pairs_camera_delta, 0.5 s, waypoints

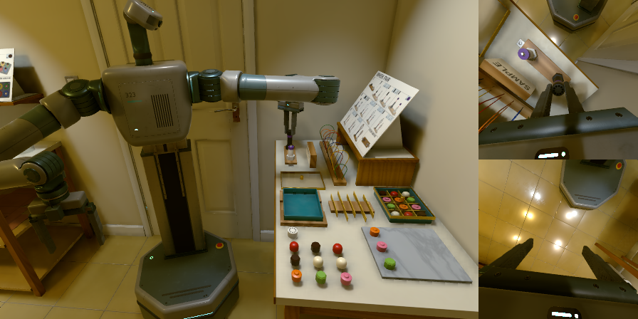R -484 252 801, 6 89 45, 98 -14 14, 128. L 268 -146 1421, 6 89 45, -70 -28 65, 30. Base. Camera 635, -6 -89 -45

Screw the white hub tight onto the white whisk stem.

R: position x=+0 y=+0 z=+0 rotation rx=+0.0 ry=+0.0 rz=+0.0 | L: position x=-1 y=-14 z=-8 rotation rx=+0.0 ry=-0.5 rz=-0.2 grip=+12 | base forward=+0 left=-1 turn_left=+0.0
